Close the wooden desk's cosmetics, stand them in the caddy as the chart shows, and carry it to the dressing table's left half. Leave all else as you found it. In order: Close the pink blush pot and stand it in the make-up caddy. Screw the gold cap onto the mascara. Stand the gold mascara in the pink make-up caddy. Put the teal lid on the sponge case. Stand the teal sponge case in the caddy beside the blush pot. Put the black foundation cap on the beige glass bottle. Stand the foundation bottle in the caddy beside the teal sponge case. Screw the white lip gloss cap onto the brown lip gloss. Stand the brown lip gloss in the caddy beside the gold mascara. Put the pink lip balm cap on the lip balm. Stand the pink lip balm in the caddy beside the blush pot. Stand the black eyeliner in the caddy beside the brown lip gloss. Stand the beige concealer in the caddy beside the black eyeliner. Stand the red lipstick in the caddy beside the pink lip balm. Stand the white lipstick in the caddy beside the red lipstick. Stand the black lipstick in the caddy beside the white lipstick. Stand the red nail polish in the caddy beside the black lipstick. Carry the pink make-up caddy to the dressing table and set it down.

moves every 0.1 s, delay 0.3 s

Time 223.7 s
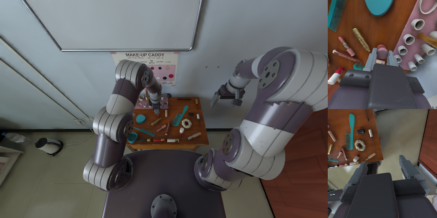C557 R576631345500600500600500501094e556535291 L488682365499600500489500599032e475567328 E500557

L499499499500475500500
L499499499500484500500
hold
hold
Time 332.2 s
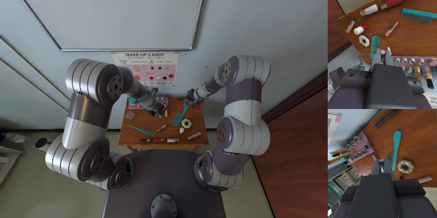C557 R532658371459587527583548471013e552552315 L494654343538592505418532547014e461545299 E500557

R493490502
L500499499
hold
R499499499501500500500
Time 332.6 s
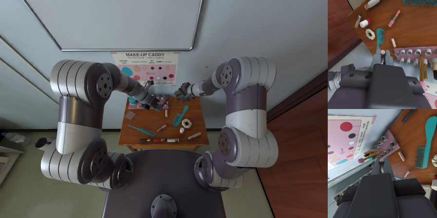C557 R518644376446571545561570463013e548548308 L493647347549587506425538555014e458545298 E500557

hold
R500499499
hold
hold
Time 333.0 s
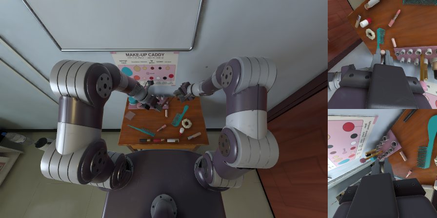C557 R517644376446571545561570464013e548548307 L493647347549587506425538555014e458545298 E500557

hold
R506498509e503507502 Le500499500
R514497519
R517497523
R516497523
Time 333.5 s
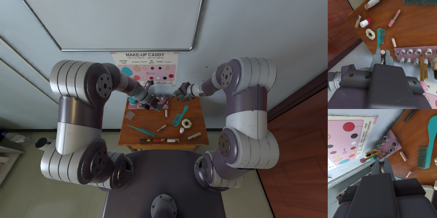C557 R518643378445571545561570464013e549549308 L493647347549587506425538555014e458544298 E500557

R509498519
R501498515
R494499512
R489500509
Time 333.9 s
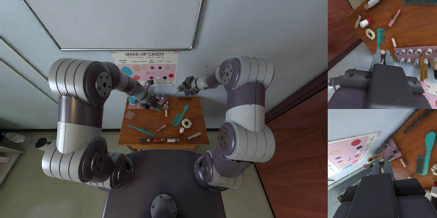C557 R524642387445571545561570463013e551552313 L492647347549587506425538555014e457544298 E500557

R492500505
hold
hold
hold
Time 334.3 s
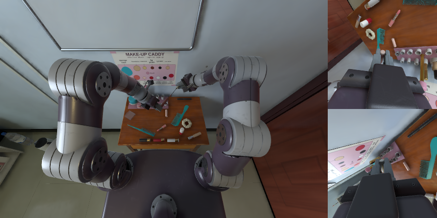C557 R521642392446571545561570463013e550553316 L493647347549587506425538555014e458544298 E500557

hold
R499499499
hold
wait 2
R500499498
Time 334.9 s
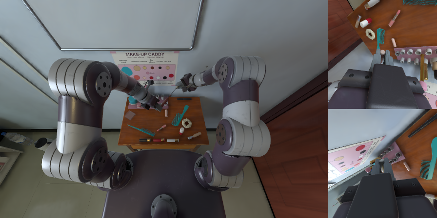C557 R521642392446571545561570464013e550553316 L493647347549587506425538555014e458544298 E500557

R499499496
R498500495
R496500494
R496500494
R497499495
R498499497
